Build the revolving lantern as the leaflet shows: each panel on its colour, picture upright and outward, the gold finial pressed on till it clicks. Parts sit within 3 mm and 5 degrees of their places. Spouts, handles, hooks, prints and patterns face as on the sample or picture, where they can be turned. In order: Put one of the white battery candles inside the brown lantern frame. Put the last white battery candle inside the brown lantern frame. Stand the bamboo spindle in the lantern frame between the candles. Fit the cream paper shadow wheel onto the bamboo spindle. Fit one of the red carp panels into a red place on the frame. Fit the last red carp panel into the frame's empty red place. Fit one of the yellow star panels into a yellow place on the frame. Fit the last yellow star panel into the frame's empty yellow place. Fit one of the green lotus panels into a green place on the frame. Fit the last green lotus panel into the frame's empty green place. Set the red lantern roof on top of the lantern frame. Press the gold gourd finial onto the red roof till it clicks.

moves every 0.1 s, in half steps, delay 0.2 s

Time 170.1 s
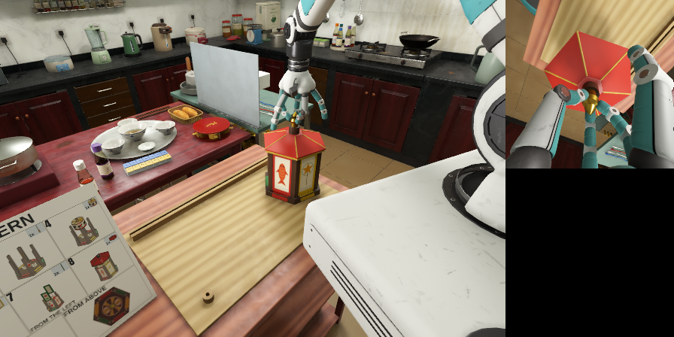C534 R529590455500600501463499593021t500483646i589471645m511515646r490515647l411471645e553468374

R502502498t500499500m500499500r500499500
R502502498m500501500r500501500
Rm500501500r500501500
Rt500500499m500501499r500501499
Rt500499499i502499499r499501499l498500499
Rt500495499i506498497m503504499r496504499l494498497
R502498498t500490500i514495492m506508500r493508500l488496493
Rt500488500i514496492m507510500r492509500l487496492
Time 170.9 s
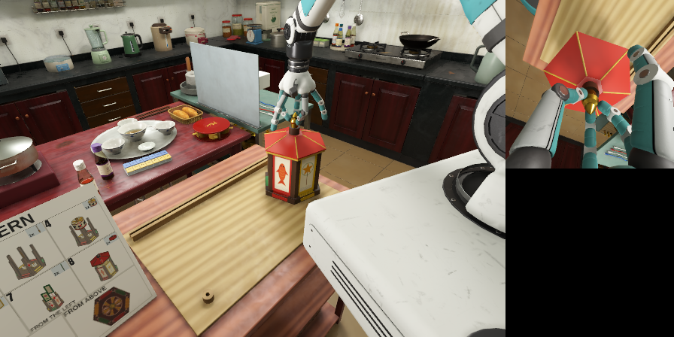C534 R529590455500600501462499593026t500480646i589471644m513518646r489517646l410471645e553469374

Rt500488501i515495490m507510501r493509501l487496492
Rt500489500i509497494m507510500r493509500l490497493
R502490498t500498500i507498495m502502500r499502500l492497494
R502474498t500498500i506498496m502502500r499502500l494498494
R504454496t500496500m502503500r498503500l495498496
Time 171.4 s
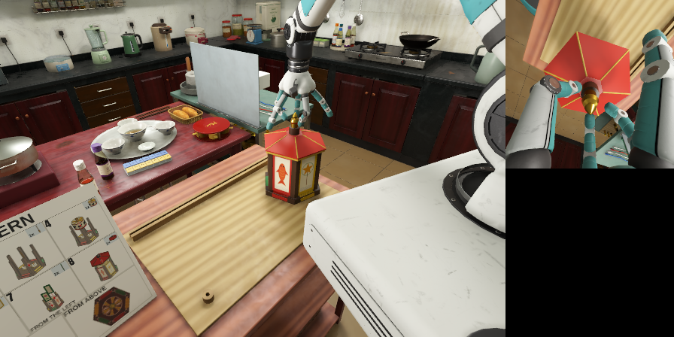C534 R529590454500600501462499593057t500463646i608465633m522530646r479529647l393465634e553468373

R504436492t500492500m505507500r495507500
R509430476t500490500m506509500r493509500
R517438448t500489500i501499499m507510500r493510500
R523448432t500488500m507510500r493510500
R523458430t500488500m507510500r493510500
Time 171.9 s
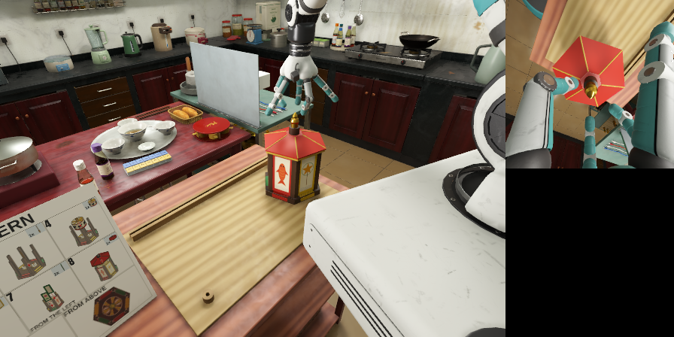C534 R530576451500600501462499593074t500455646i611464631m527537646r474536647l387463629e556459364

R521468442i501500499m505507500r495507500
R515478458m502503500
R509488476
hold
R502498498
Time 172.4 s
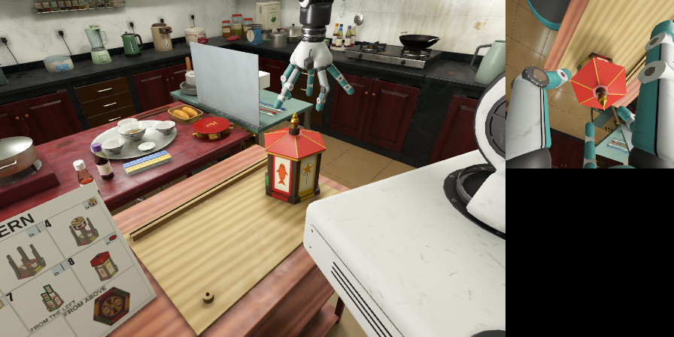C534 R535567436500600501462499593100t500442646i612464630m534547646r467546647l387463629e559450352

R502498498i502499498
hold
hold
Ri501500499
hold
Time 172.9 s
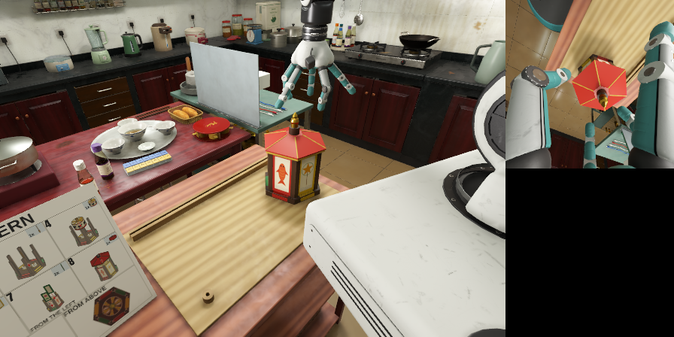C534 R535567435500600501462499593100t500442646i613463629m534547646r466547647l387463629e559450352

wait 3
Ri502499498
hold
hold
Ri501500499
hold
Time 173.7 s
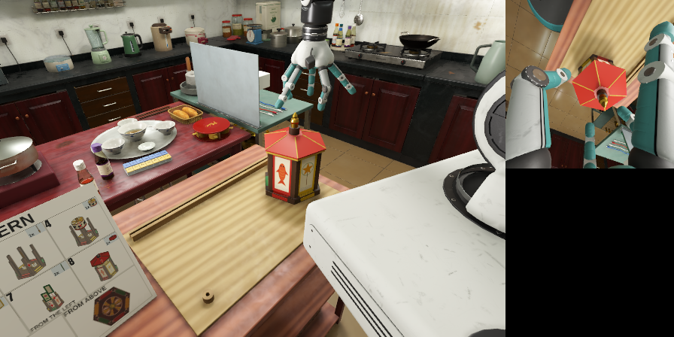C534 R535567435500600501462499593100t500442646i612463630m534547646r466547647l387463629e559450352

hold
hold
hold
Ri502499498
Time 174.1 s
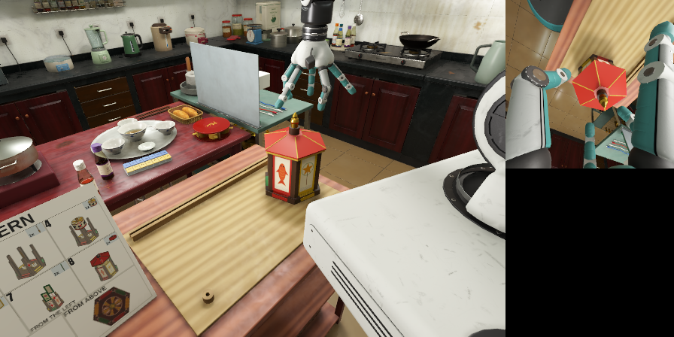C534 R535567435500600501462499593100t500442646i611464631m534547646r466547647l387463629e559450352

hold
hold
Ri501500499
hold
hold
hold
Ri502499498
hold
hold
Ri501500499
done
